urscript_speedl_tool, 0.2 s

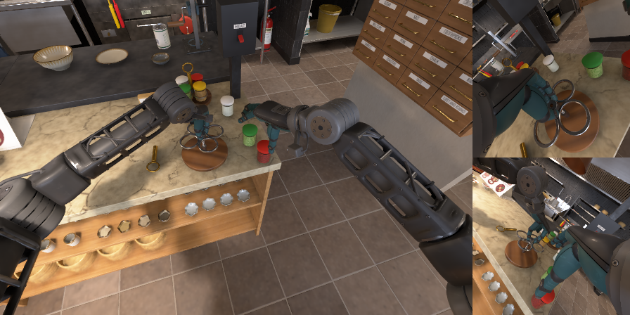R 57 427 421, -23 94 25, -64 -34 69, 96, tips 15 -12 123, 24 105 124, 6 106 125, -10 40 66. L -112 517 517, 0 100 0, -18 0 -98, 18, tips 14 -27 124, 24 -59 126, 6 -62 125, -11 -44 55. Head 16 52. Camera 627, 0 78 62, 100 0 0

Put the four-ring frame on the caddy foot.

speedl(in_tool([0.000, 0.000, 0.000, 0.00, 0.00, 0.00]), a=5) # right
rq_move(0) # right
set_thumb([0.000, 0.000, 0.000]) # right
set_index([0.000, 0.000, 0.000]) # right
set_middle([0.000, 0.000, 0.000]) # right
set_ring([0.000, 0.000, 0.000]) # right
speedl(in_tool([-0.004, -0.009, 0.043, -0.02, 0.03, -0.16]), a=5) # left
rq_move(246) # left
set_thumb([0.000, 0.000, 0.000]) # left
set_index([0.000, 0.000, 0.000]) # left
set_middle([0.000, 0.000, 0.000]) # left
set_ring([0.000, 0.000, 0.000]) # left
set_head([0.00, 0.00])
